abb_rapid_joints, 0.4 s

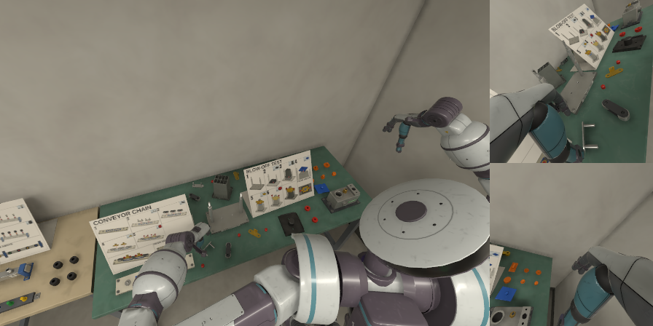R joints 109 57 -53 113 -107 100 -132, 667 -275 1340, 0 0 -100, 100 0 0, 119, tips 21 -14 152, 30 130 154, 6 130 155. L joints 94 128 -104 128 97 -27 -25, 292 590 938, 0 0 -100, -97 24 0, 47, tips 21 -12 153, 21 -104 155, 9 -54 92. Torso joints 496. Base. Camera -167 371 2012, 68 3 -73, 6 -100 1
T_ROB_R: MoveAbsJ [108.8,57.0,-52.8,113.2,-107.4,100.3,-132.2], vmax, fine, tool0;
T_ROB_R: g_MoveTo 119.0;
T_ROB_R: Set_thumb [21.3,-13.6,151.9];
T_ROB_R: Set_index [30.0,129.6,153.6];
T_ROB_R: Set_middle [5.7,130.3,154.5];
T_ROB_L: MoveAbsJ [94.5,127.9,-104.4,128.0,97.5,-27.1,-25.0], vmax, fine, tool0;
T_ROB_L: g_MoveTo 47.1;
T_ROB_L: Set_thumb [21.3,-11.5,152.8];
T_ROB_L: Set_index [21.1,-104.1,154.5];
T_ROB_L: Set_middle [8.8,-54.0,92.5];
Set_torso [496.0];
Set_base [0.0,0.0,0.0];

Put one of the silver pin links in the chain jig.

T_ROB_L: MoveAbsJ [96.4,127.6,-104.6,127.3,101.5,-30.0,-33.0], vmax, fine, tool0;
T_ROB_L: g_MoveTo 34.8;
T_ROB_L: Set_thumb [21.3,-21.8,152.9];
T_ROB_L: Set_index [21.1,-95.4,154.5];
T_ROB_L: Set_middle [8.8,-54.0,92.6];
Set_base [-0.1,0.1,0.0];
